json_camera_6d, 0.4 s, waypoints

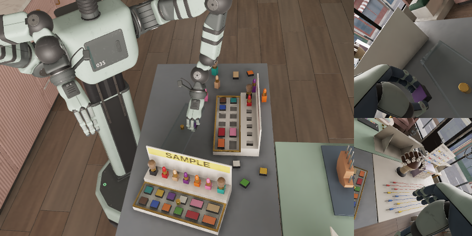R -240 0 960, 10 68 73, 52 58 -62, 81, tips 13 -10 103, 18 89 104, 3 90 105, -11 90 102. L 65 26 1401, 11 68 72, 28 -72 63, 24, tips 13 -21 104, 20 -57 106, 5 -58 105, -9 -35 47. Base. Camera 1120, -10 -68 -72
{"right": {"position": [-0.240, 0.000, 0.960], "rotation": [0.846, -0.443, 0.295, 0.523, 0.584, -0.621], "gripper": 0.081, "thumb": [0.013, -0.010, 0.103], "index": [0.018, 0.089, 0.104], "middle": [0.003, 0.090, 0.105], "ring": [-0.011, 0.090, 0.102]}, "left": {"position": [0.065, 0.026, 1.401], "rotation": [-0.953, -0.135, 0.271, 0.283, -0.720, 0.634], "gripper": 0.024, "thumb": [0.013, -0.021, 0.104], "index": [0.020, -0.057, 0.106], "middle": [0.005, -0.058, 0.105], "ring": [-0.009, -0.035, 0.047]}, "base": [0.000, 0.000, 0.000]}

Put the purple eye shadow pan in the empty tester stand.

{"right": {"position": [-0.240, 0.000, 0.960], "rotation": [0.847, -0.443, 0.295, 0.522, 0.583, -0.622], "gripper": 0.081, "thumb": [0.013, -0.010, 0.103], "index": [0.018, 0.089, 0.104], "middle": [0.003, 0.090, 0.105], "ring": [-0.011, 0.090, 0.102]}, "left": {"position": [0.150, -0.010, 1.427], "rotation": [-0.973, -0.078, 0.215, 0.203, -0.728, 0.655], "gripper": 0.009, "thumb": [0.014, -0.032, 0.102], "index": [0.019, -0.052, 0.104], "middle": [0.005, -0.054, 0.104], "ring": [-0.009, -0.035, 0.047]}, "base": [0.000, 0.000, 0.000]}
